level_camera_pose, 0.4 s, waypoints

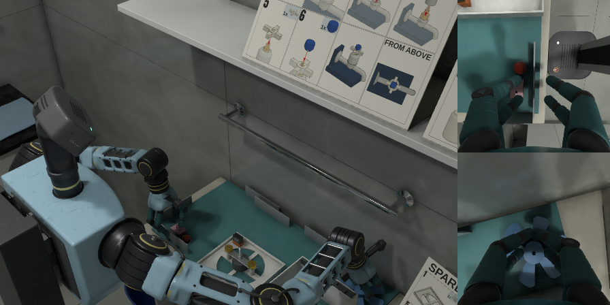R 310 1223 1020, 34 92 19, 48 0 -88, 0, tips 18 -7 131, 19 6 130, -19 24 131, -19 -24 130. L -231 1196 1239, 12 99 -12, -73 0 -69, 36, tips 19 26 131, 19 -26 131, -19 -26 131, -19 26 131. Camera 1264, -3 60 80, 100 5 0
R578806505534592519548500412000t500500500i500500500m500500500r500500500 L442799560512599488427500431036t500500500i500500500m500500500r500500500

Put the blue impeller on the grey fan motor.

R574797509534592518548500412000t500501500i500497499m500496499r500503499 L442799560512598487427500431023t500493500i500507500m500508500r500492500
